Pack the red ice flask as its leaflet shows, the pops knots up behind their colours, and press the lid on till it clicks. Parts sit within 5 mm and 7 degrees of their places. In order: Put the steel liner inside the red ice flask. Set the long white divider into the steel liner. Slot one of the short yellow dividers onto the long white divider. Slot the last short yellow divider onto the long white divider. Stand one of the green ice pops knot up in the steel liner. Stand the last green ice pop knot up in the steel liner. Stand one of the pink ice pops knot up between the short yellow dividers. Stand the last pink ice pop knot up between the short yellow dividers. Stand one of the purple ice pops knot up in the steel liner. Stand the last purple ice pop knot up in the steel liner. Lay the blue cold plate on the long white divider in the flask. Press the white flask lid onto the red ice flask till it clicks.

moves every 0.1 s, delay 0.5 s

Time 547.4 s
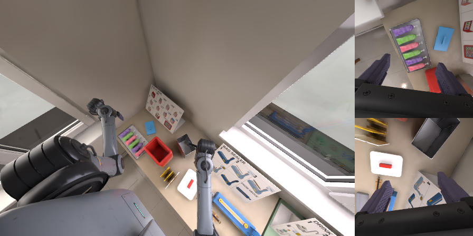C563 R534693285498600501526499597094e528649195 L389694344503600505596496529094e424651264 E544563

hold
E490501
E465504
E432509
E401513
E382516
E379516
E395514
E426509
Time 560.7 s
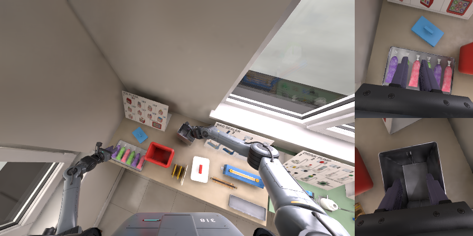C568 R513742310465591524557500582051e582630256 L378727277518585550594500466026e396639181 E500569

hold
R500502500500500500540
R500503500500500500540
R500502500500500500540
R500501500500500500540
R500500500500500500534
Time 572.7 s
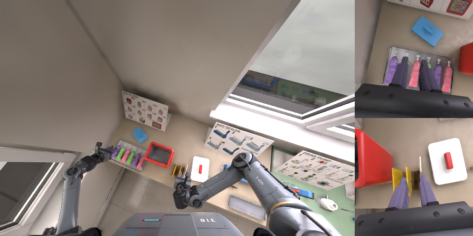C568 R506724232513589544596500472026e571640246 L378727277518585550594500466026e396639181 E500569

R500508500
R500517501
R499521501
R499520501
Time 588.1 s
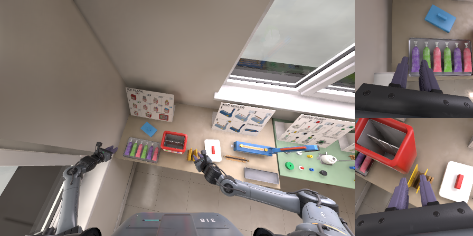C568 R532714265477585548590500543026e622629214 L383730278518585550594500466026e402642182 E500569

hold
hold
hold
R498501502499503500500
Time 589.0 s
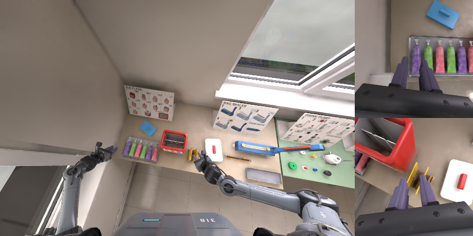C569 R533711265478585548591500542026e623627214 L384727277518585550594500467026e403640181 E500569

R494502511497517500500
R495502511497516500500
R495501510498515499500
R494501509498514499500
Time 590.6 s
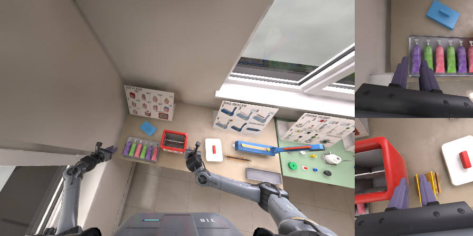C569 R527719276507589545599500485026e598644217 L384727277518585550594500467026e403640181 E500569

R501520500
R501518501e492504492
R501515500
R500513499
R500510500
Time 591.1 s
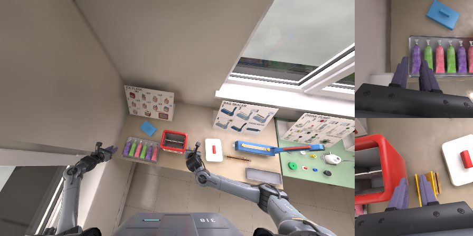C569 R528723275507589545599500485026e597645215 L384727277518585550594500467026e403640181 E500569

R500506500
R500503500
R500501500
hold
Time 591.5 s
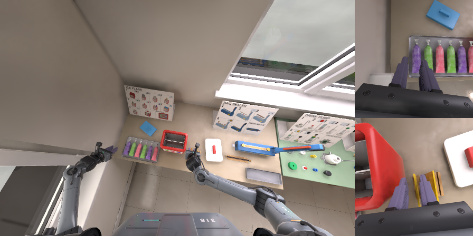C569 R528731275507589545599500485026e594646212 L384727277518585550594500467026e403640181 E500569

hold
R499501500500500500474
R498503500
hold
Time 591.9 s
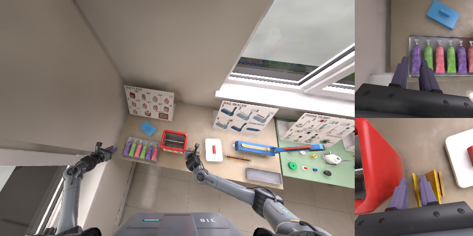C569 R528734276507589545599500485026e593647212 L384727277518585550594500467026e403640181 E500569

hold
hold
hold
hold
hold
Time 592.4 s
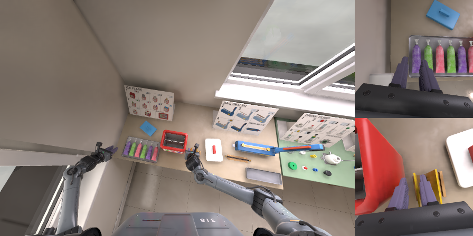C569 R527734276507589545599500485023e593647212 L384727277518585550594500467026e403640181 E500569

R500490500
R500478500
R499469501
R497463503
R496457504
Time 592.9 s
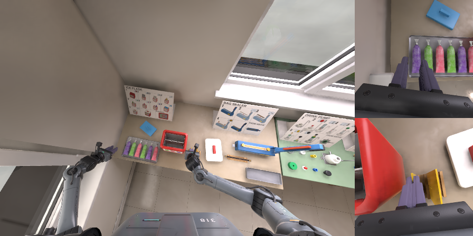C569 R527734276507589545599500485002e593647212 L384727277518585550594500467026e403640181 E500569

R495452504
R494450504
R493451505
R493452506
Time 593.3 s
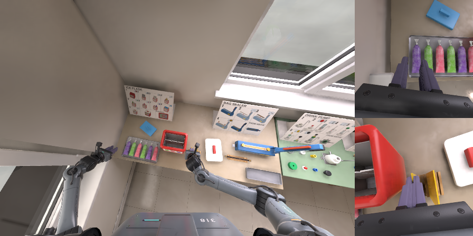C569 R527724276507589545599500485002e597645216 L384727277518585550594500467026e403640181 E500569

R491452507e494468564
R484457510499501499500e486476549
R476464515e478487533
R466473520500501500500
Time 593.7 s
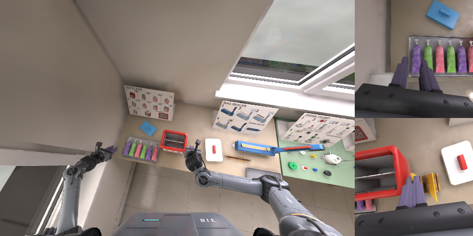C569 R524703277506589545599501485002e601638236 L384727277518585550594500467026e403640181 E500569

R461483524
R458492525
R458497526
R462499523e459510500
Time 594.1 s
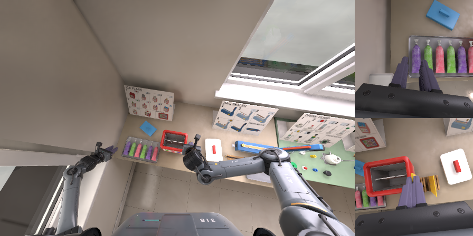C569 R519683281507589545599500485002e595627258 L384727278518585550594500467026e403640181 E500569

R469500519501501500500
R481503512
R492506505
R498506502
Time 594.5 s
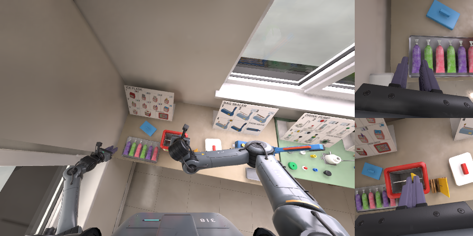C569 R502677291508589544599500484002e578632260 L384727277518585550594500467026e403640181 E500569

R499503501
R499501501
hold
hold
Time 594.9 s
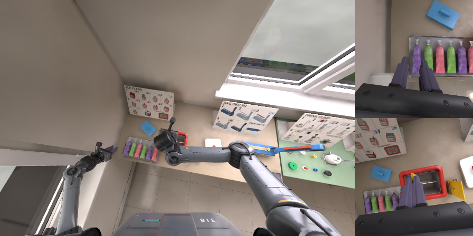C569 R490677298508589545598499483002e567634259 L384727278518585550594500467026e403640181 E500569

hold
R501509500
R501518499500499500500
R500520498
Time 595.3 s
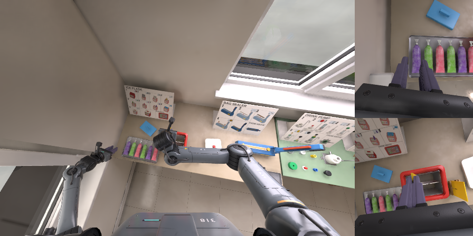C569 R490679298508589545599500483002e567635258 L384727277518585550594500467026e403640181 E500569

R500517500
R500513501
R500510500
R500506499
R500503500
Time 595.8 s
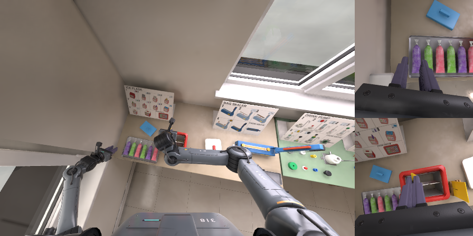C569 R490684298508589545599500483002e566639253 L384727277518585550594500467026e403640181 E500569

hold
hold
hold
R500509500
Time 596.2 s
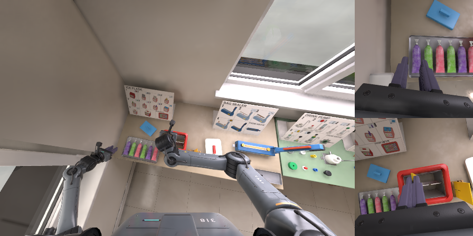C569 R490689298508589545599500484002e566641249 L384727277518585550594500467026e403640181 E500569

R500519500
R499530499e489514471
R499536500e486515465
R500540499
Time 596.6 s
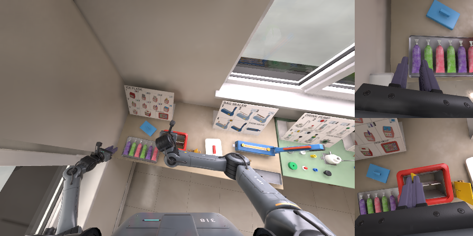C569 R490690298508589545599500484002e565641249 L384727277518585550594500467026e403640181 E500569

R500541500
R500542500
R500541499
R500535499
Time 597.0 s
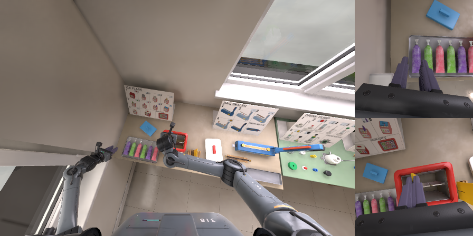C569 R490702298508589545599500483002e561647237 L384727277518585550594500467026e403640181 E500569

R499529500e487501490
R500520500
R499512499
R500506500
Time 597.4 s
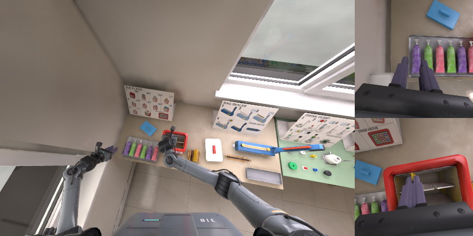C569 R490720298508589545599499483002e555649227 L384727277518585550594500467026e403640181 E500569

R500503500
hold
hold
R500500500500500500524
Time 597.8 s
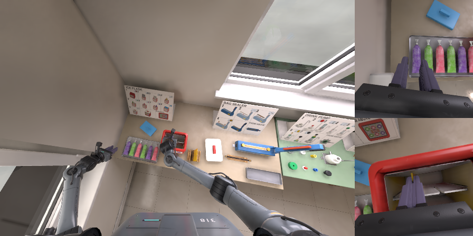C569 R490730298508589545599500484002e551650225 L384727277518585550594500467026e403640181 E500569

hold
hold
hold
R500500500
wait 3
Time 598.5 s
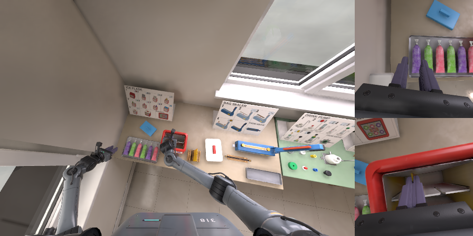C569 R490730298508589545599500484007e551650225 L384727277518585550594500467026e403640181 E500569

R500494500
R500487500
R500480500
R501476500
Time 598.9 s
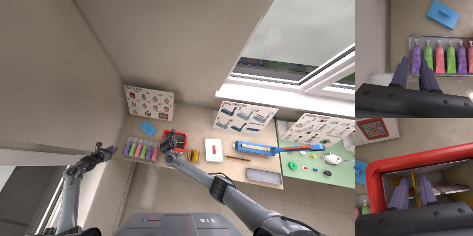C569 R490730298508589545599500484026e551650225 L384727277518585550594500467026e403640181 E500569

R500471500
R501470499
R508479496
R518490492e520501497
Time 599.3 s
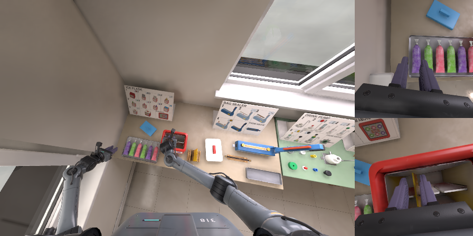C569 R490726298508589545599500484026e553650225 L384727277518585550594500467026e403640181 E500569

R530496485
R540498479
R547498476
R548497476500500500500e548496480
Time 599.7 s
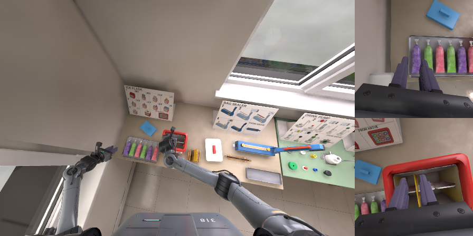C569 R490714298507589545599500484026e559649229 L384727278518585550594500467026e403640181 E500569

R547498475e545494475
R547501475
R544509478
R539516481
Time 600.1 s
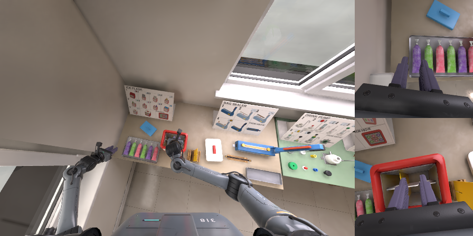C569 R505712291508589545599500484026e577649225 L384727277518585550594500467026e403640181 E500569

R528517485
R517513490500499500500
R508508496
R504504499
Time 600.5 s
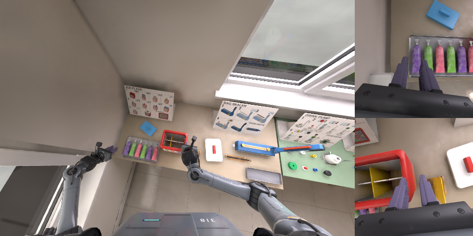C569 R526712280507589545599500484026e595646212 L384727277518585550594500467026e403640181 E500569

R501501500
hold
hold
R500509500e495502494
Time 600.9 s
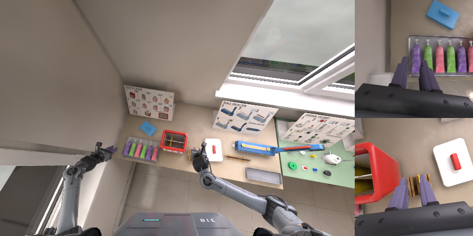C569 R537718274507589545599500485026e602643204 L384727277518585550594500467026e403640181 E500569

R501517500
R501521499
R501520500
R501518500
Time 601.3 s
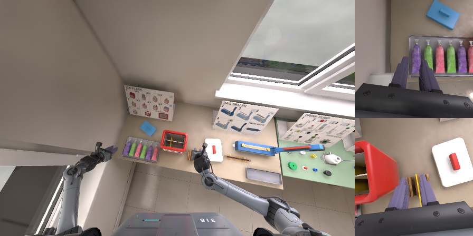C569 R537719274507589545599500485026e602643204 L384727277518585550594500467026e403640181 E500569

R500515499
R500512500
R500510500
R500507500
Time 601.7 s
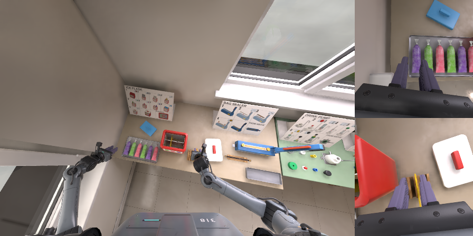C569 R538727274507589545599500485026e599644202 L384727277518585550594500467026e403640181 E500569

R500503500
hold
hold
hold
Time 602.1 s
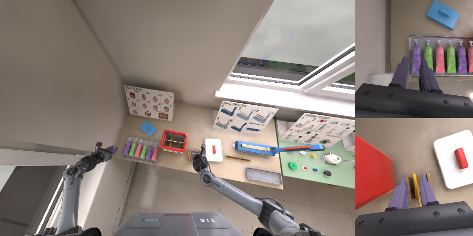C569 R538733274507589545599500485026e597645201 L384727277518585550594500467026e403640181 E500569

hold
R501500500
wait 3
R499502500500500500474
R498503500
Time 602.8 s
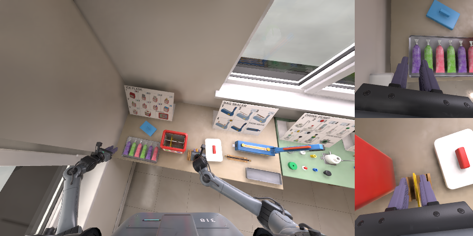C569 R538734274507589545599500485026e597645201 L384727277518585550594500467026e403640181 E500569

R498502501
hold
hold
hold
hold
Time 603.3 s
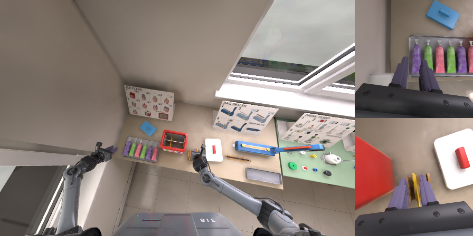C569 R538734274507589545599500485026e596646202 L384727277518585550594500467026e403640181 E500569

hold
R500489500
R499477500
R497468502e509497502
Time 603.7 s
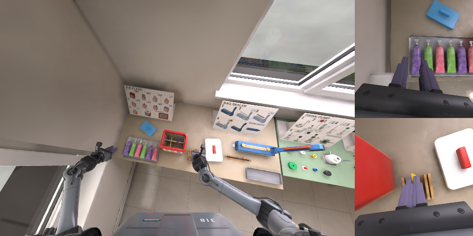C569 R537734274507589545599500485002e596646202 L384727277518585550594500467026e403640181 E500569

R493462505e506498507
R489456508
R486453510
R486456510e505494550
R487460508e506488564
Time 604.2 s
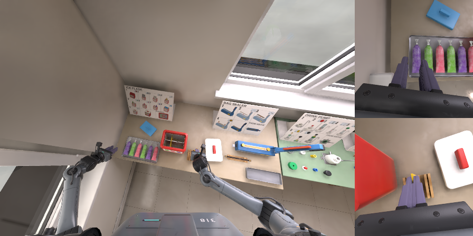C569 R537728274507589545599500485002e599644202 L384727277518585550594500467026e403640181 E500569

R489462508e504481574
R489464508e503473572
R490464509e501471561
R486464511e493476548
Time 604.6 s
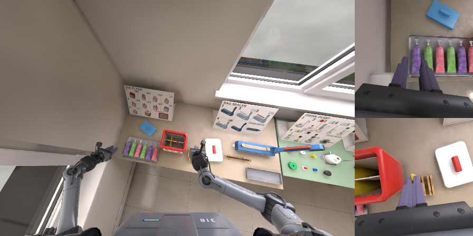C569 R532708278506589545599500485002e601643216 L384727277518585550594500467026e403640181 E500569

R478464513
R469471519500501500500
R463482525
R461492525500501500500e460511509
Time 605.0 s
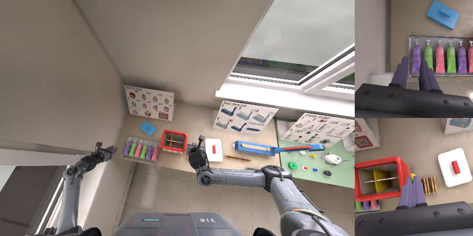C569 R527692281507589545599500485002e602632246 L384727278518585550594500467026e403640181 E500569

R465497522e461511505
R476502516e472509500
R488506508
R496506503
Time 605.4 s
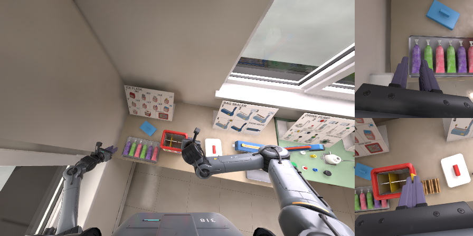C569 R516678288507589545599500484002e592629257 L384727278518585550594500467026e403640181 E500569

R499503501
R499501500
hold
hold
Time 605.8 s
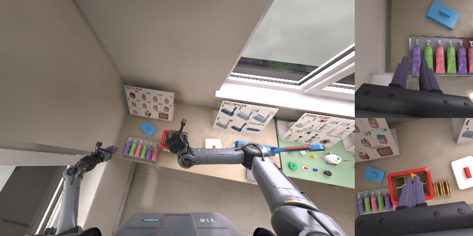C569 R503678296508589545599500483002e579633258 L384727278518585550594500467026e403640181 E500569

R500510500
R500519500
R499520499
R500516500
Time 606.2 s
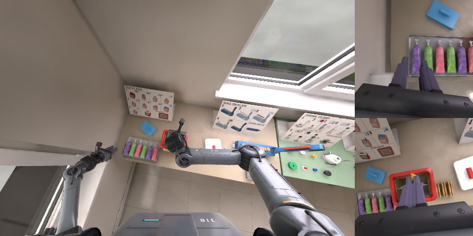C569 R502679297508589545599500483002e579634257 L384727277518585550594500467026e403640181 E500569

R500513501
R500510500
R500506499
R500503500
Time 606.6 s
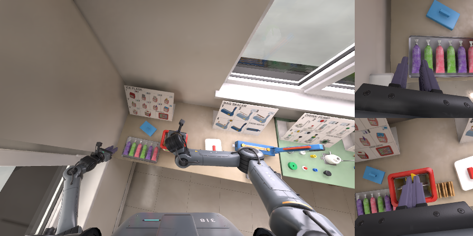C569 R502684297508589545599500483002e577638252 L384727277518585550594500467026e403640181 E500569

hold
hold
hold
R500508500
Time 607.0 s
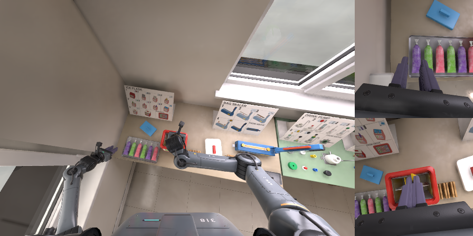C569 R502690297508589545599500484002e576641247 L384727277518585550594500467026e403640181 E500569

R500519500
R499530500
R500537500
R500540500
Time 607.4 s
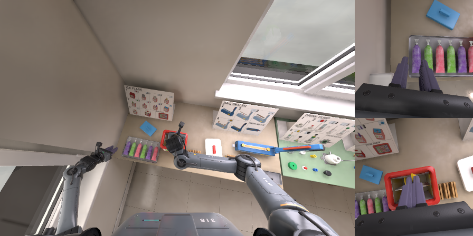C569 R502690297508589545599500484002e576641247 L384727277518585550594500467026e403640181 E500569

R500542499
R500542500
R500540500
R500535500
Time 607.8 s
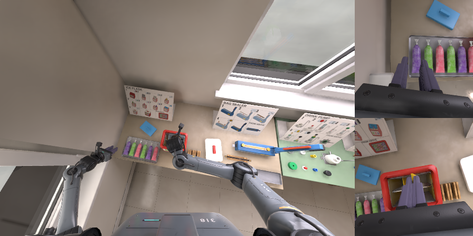C569 R502702297508589545599500483002e572647234 L384727277518585550594500467026e403640181 E500569

R500529499
R500520499
R500512500
R500506500
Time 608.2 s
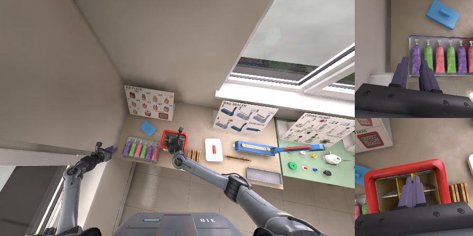C569 R502720297508589545599499483002e566651223 L384727277518585550594500467026e403640181 E500569

R500503500
hold
hold
R500501500500500500524
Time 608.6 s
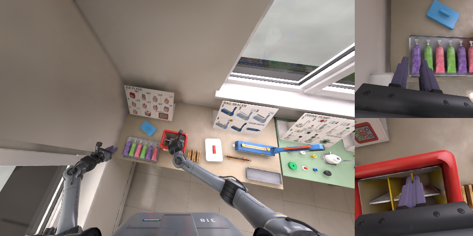C569 R502730297508589545599500483002e562651221 L384727277518585550594500467026e403640181 E500569

hold
hold
hold
hold
hold
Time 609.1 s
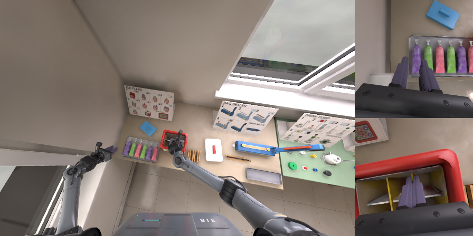C569 R502730297508589545599500484002e562651221 L384727277518585550594500467026e403640181 E500569

hold
hold
R500493500 L508508503501498500500e501501500
R500486500e504501499 L517517506502497499500e503502500
